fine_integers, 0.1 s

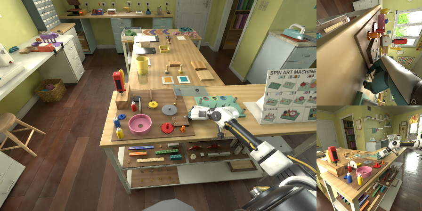R 502 -451 13, 65 -28 -71, 41 91 1, 12, tips 15 28 124, 15 66 125, 7 44 74, -10 40 66, -22 39 59. Base. Head -23 42. Camera 74 -38 617, 67 -28 -69, -39 -92 0
50237,-45083,1338,5069,23131,-1891,1209,1506,2758,12413,1486,6575,12518,677,4359,7427,-994,4003,6580,-2161,3938,5948,0,0,0,-3989,7396

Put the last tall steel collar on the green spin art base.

50219,-45063,1261,5062,23138,-1896,1103,1506,2962,12415,1489,6418,12510,672,4366,7445,-999,4003,6583,-2146,3935,5892,1,0,1,-3987,7393
